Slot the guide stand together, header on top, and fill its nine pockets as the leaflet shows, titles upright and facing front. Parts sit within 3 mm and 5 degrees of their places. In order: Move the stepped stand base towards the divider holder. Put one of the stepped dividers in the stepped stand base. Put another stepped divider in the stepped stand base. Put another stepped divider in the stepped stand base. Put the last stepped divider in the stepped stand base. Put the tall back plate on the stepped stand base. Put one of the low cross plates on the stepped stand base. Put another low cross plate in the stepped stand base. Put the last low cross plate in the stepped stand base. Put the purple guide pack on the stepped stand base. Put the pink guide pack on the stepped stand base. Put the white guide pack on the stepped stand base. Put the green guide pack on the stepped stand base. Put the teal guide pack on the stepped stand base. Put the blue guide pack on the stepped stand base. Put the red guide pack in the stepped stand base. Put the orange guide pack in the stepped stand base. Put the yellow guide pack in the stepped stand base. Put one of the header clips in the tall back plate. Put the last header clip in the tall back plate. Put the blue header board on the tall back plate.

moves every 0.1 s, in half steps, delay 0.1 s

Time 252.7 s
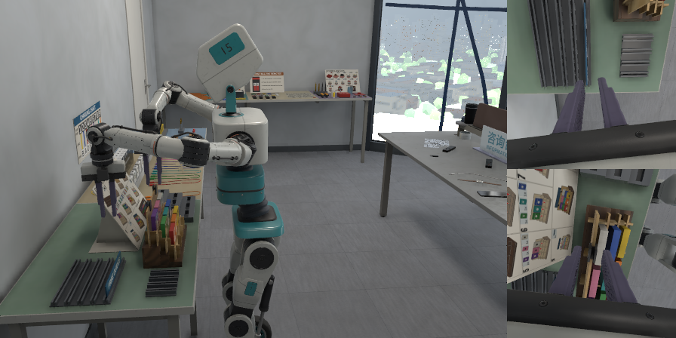C518 R397655686499600499600501508033e405576761 L380653591501600501598499518023e453594577

R478476592 L490606490498510501500e495530496
R476486599 L493606493498506501500e495536496
R476488599 L497602495499504503500e492530498
R476490599 L499588498
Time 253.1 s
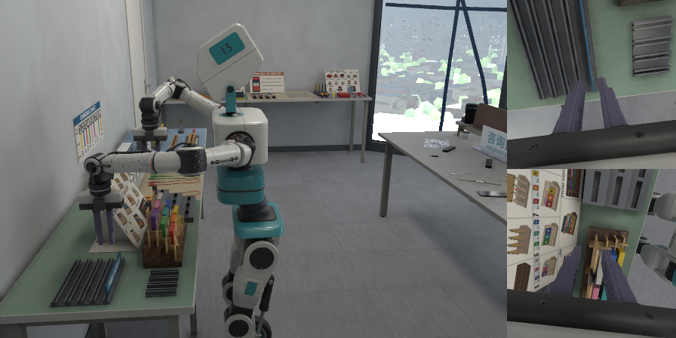C518 R392648705499600498600501508033e408574780 L377676588501600500600499509023e451601576

R474488600 L500568500
R475488602 L500544500
R477488601e536510570 L500524500500500500500
R476488599 L500510500
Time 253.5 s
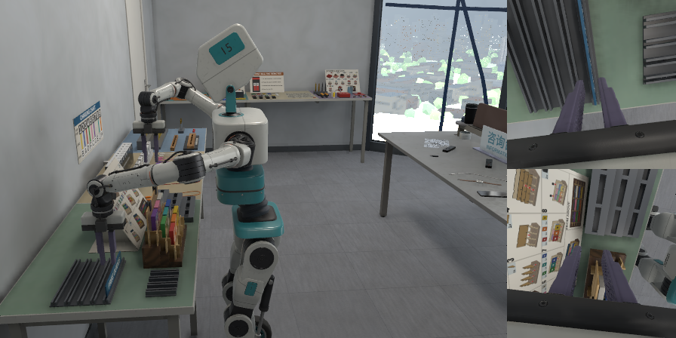C518 R386645727499600498600501508033e413578799 L377692588500600500600500508023e449605576

R476490599
R476490599
R476488599
R476488599e537516543
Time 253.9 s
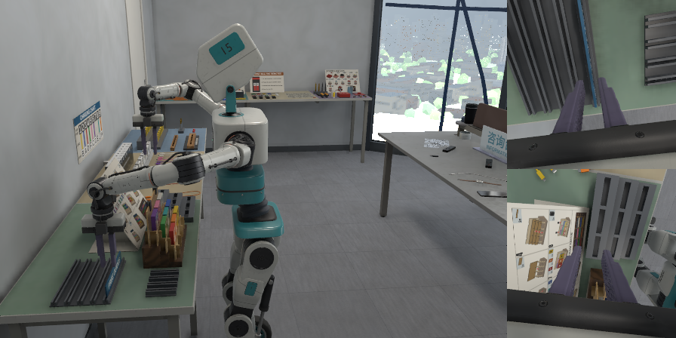C518 R381643749499600498600501508033e422582814 L377693588500600500600500508023e449606576

R476488599e535514537
R476488599e531516532
R475488595e527514525
R479490580
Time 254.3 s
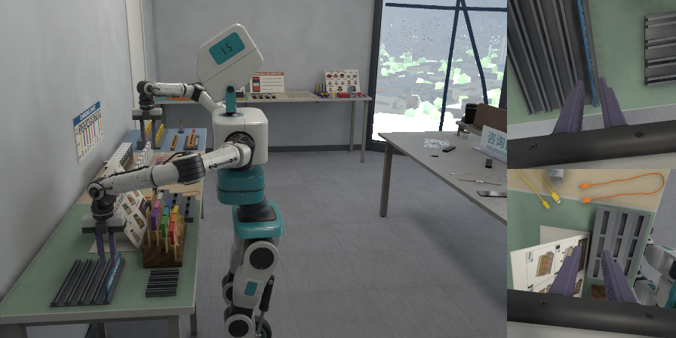C518 R375640771499600498600501508033e430586823 L377693588500600500600500508023e449606576

R486494561
R490496538
R494498523
R497498509
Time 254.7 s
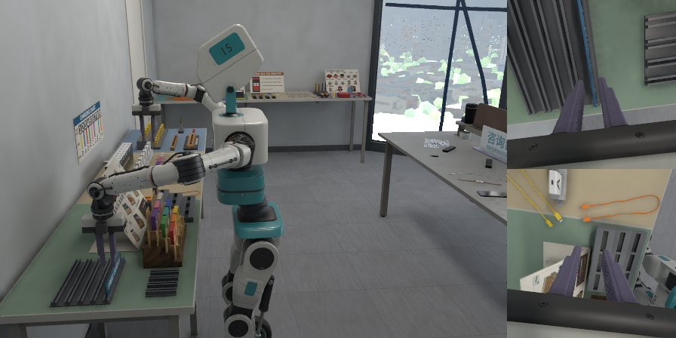C518 R371639785500600498600501508033e433589826 L377693588500600500600500508023e449606576

hold
hold
hold
R500500500 L500516500
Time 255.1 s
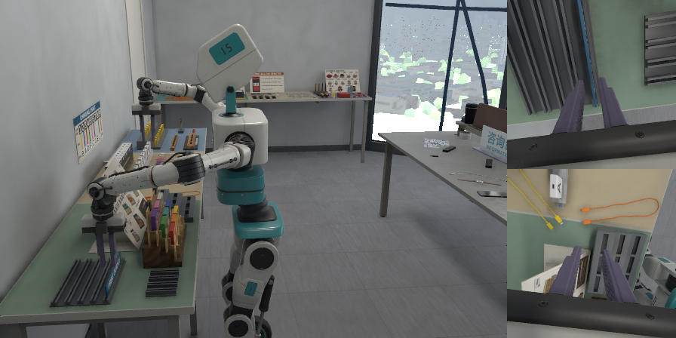C518 R371638787499600499600501508033e433589826 L377693588500600500600500508023e449606576

L499532498
L499546498
L500552500
L500548500
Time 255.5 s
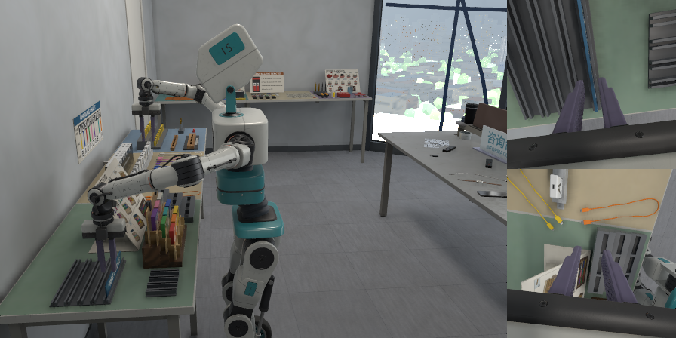C518 R371638787499600499600501508033e433589826 L377699587500600500600500508023e448608577

L500538500
L500526500
L500516500e498500504
hold
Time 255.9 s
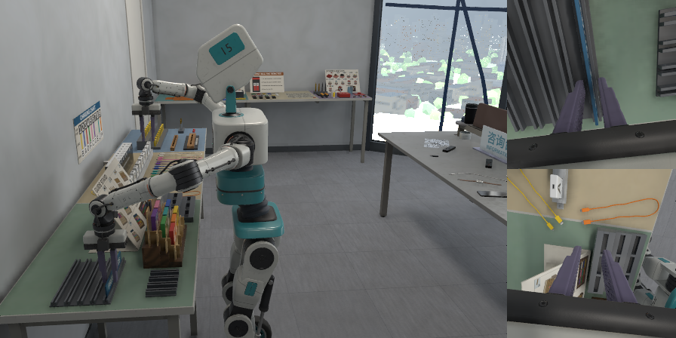C518 R371638787499600499600501508033e433589826 L377708587500600500600500508023e446612578

hold
hold
L500500500500500500477
hold
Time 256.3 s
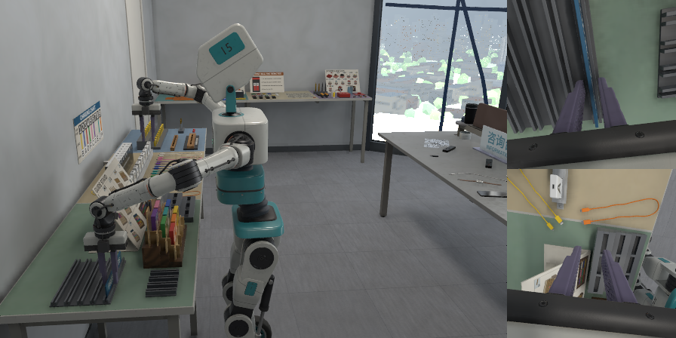C518 R371638787499600499600501508033e433589826 L377709587500600500600500508023e445611578

hold
hold
hold
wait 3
L500480500
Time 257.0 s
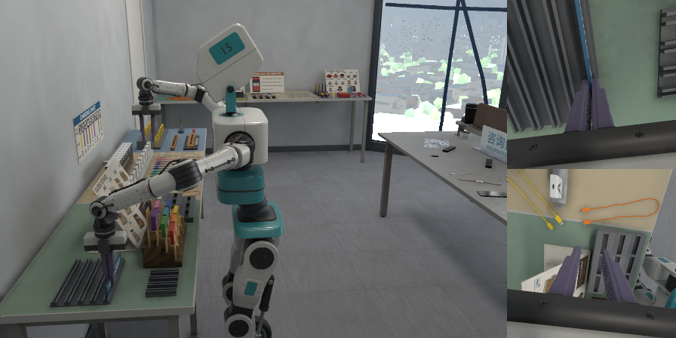C518 R371638787499600499600501508033e433589826 L377709587500600500600500508004e445612578

L500454500
L500426500
L499408503
L503400508e514462495
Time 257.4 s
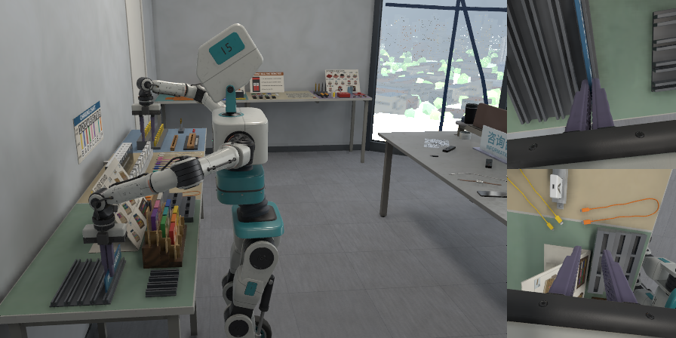C518 R371638787499600499600501508033e433589826 L377699587500600500600500508004e448608577

L507400517e515460497
L511404531e513466498
L518410544e512470499
L522420557e508472502
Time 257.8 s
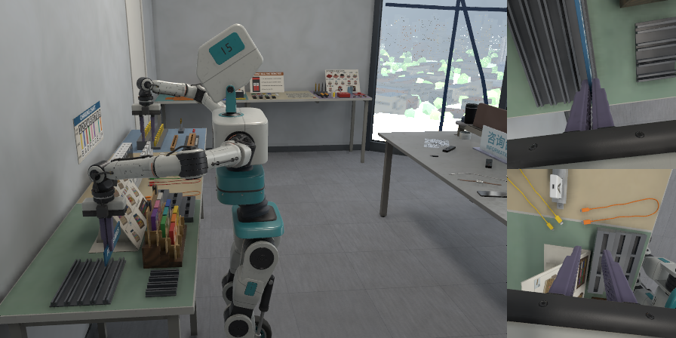C518 R371638787499600499600501508033e433589826 L378680590499600500600501508004e452601576

L526426567e505472504
L529434575
L530442579
L532450582
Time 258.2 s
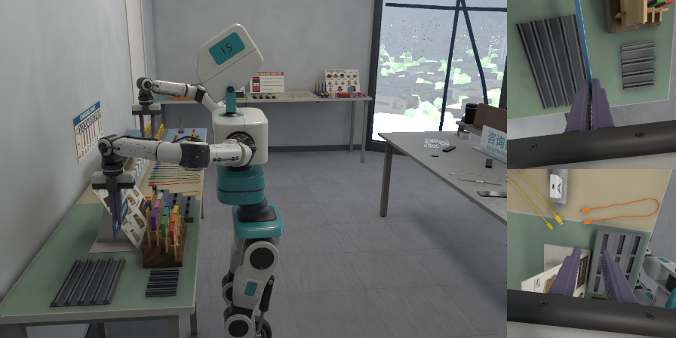C518 R371638787499600499600501508033e433589826 L384661606500600499600501508004e453594576

L534454586
L534454588e485470517
L534456588e483462524
L534460588
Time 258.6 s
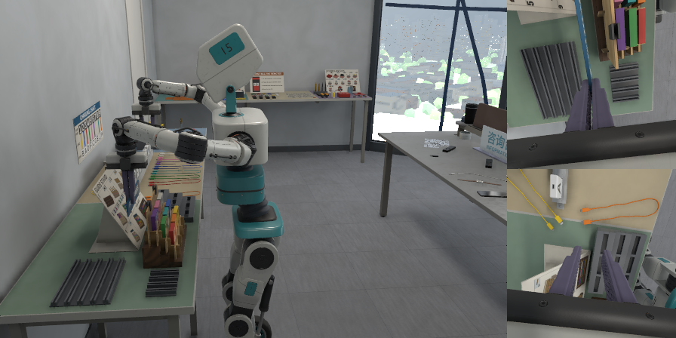C518 R371638787499600499600501508033e433589826 L391650624500600499600500508004e451589579

L534466588
L531480581
L526498567
L515514540
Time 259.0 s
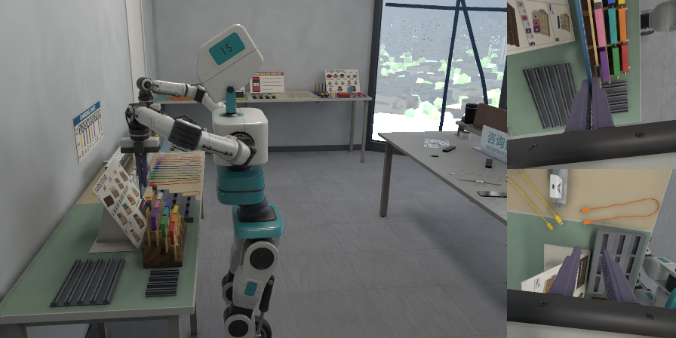C518 R371638787499600499600501508033e433589826 L398643641500600499600500508004e445582586

L506522515e495500503
L501520502
L500514500
L500508500
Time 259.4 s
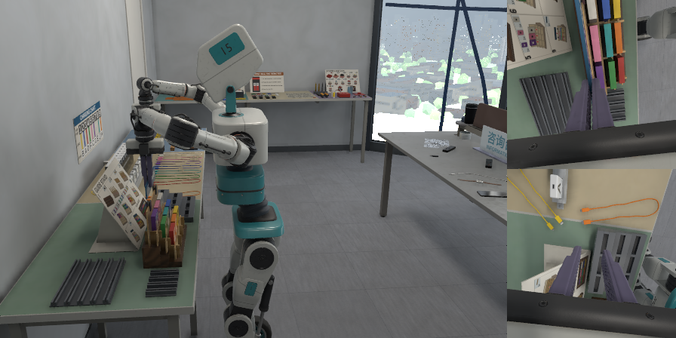C518 R371638787499600499600501508033e433589826 L400646649500600500600500508004e443581587

hold
hold
hold
L500504500
L500508500501500502500
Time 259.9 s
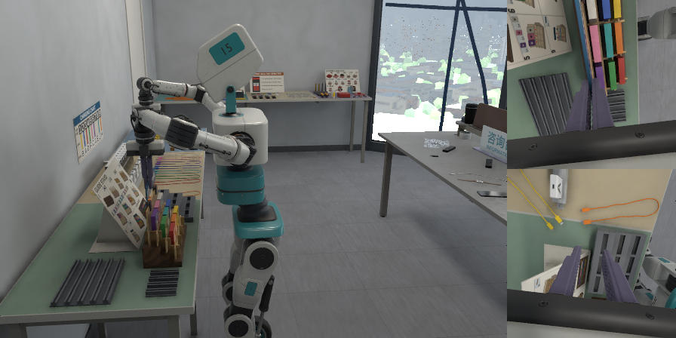C518 R371638787499600499600501508033e433589826 L400647649500600500600500508004e443582587

L500510500
L502510499
L502512499
L500512500501500502500
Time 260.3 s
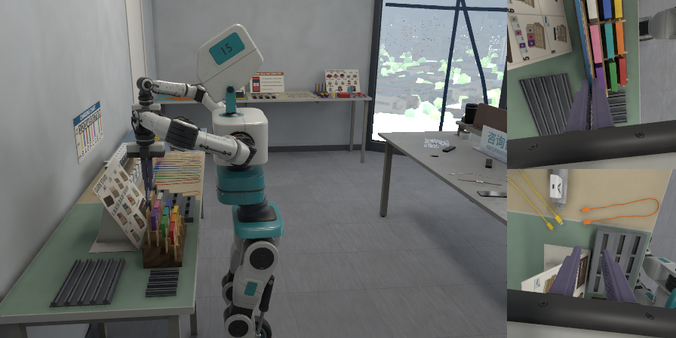C518 R371638787499600499600501508033e433589826 L400649649500600500600500508004e443583587

L500510500
L500510500
L500510500
L500510500
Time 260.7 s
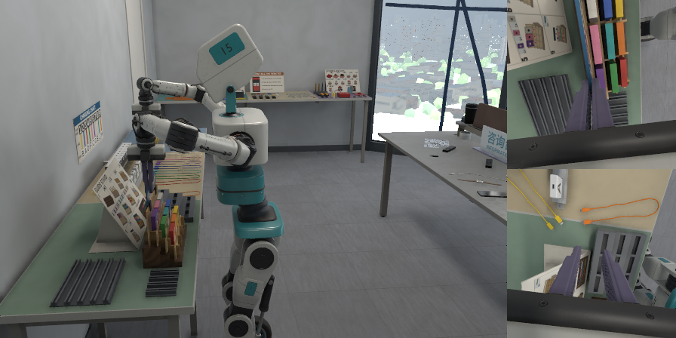C518 R371638787499600499600501508033e433589826 L400652649499600501600501508004e443584586

L500510500
L500510500
L500510500
L500508500
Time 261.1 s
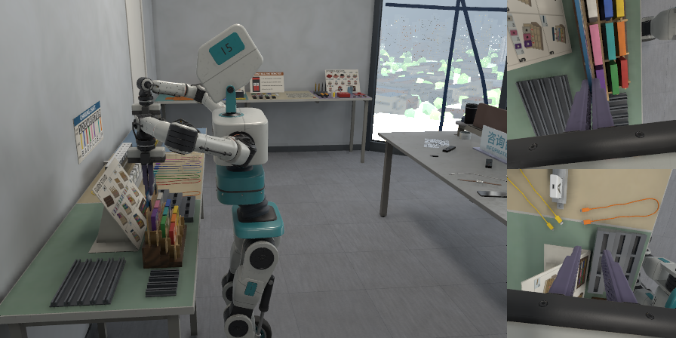C518 R371638787499600499600501508033e433589826 L400654649499600501600501508004e443585586

hold
hold
L500500500
hold
hold
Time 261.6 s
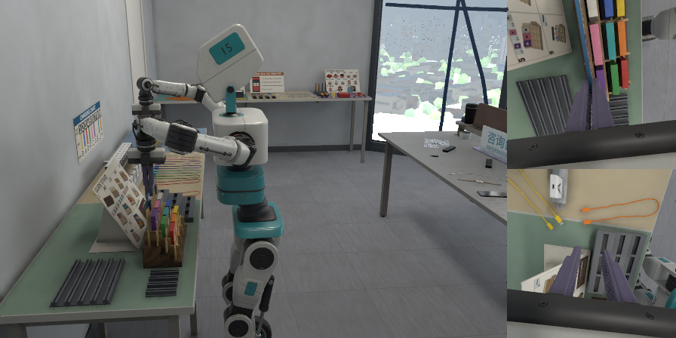C518 R371638787499600499600501508033e433589826 L400655649499600500600501508004e443585586

hold
L500500500500500500522
hold
hold
hold
